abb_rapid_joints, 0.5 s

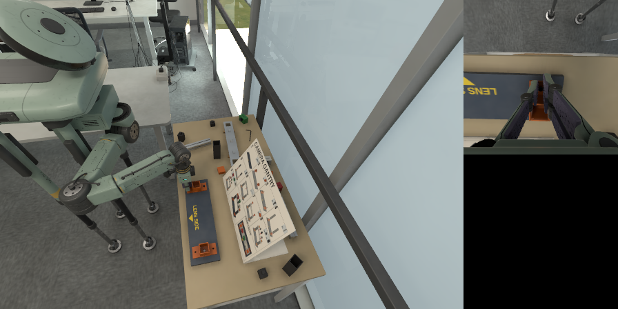R joints 106 94 -83 135 97 -92 24, 490 -210 40, 0 0 -100, -9 100 0, 8. Torso joints 620. Base. Camera 587 -794 939, 12 64 -76, 99 -14 4
MoveAbsJ [106.3,94.0,-83.1,135.3,97.5,-92.1,24.2], vmax, fine, tool0;
g_MoveTo 7.9;
Set_torso [620.4];
Set_base [0.0,0.0,0.0];

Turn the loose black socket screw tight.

MoveAbsJ [106.2,91.7,-82.4,134.5,96.4,-94.1,-13.2], vmax, fine, tool0;
g_MoveTo 22.9;
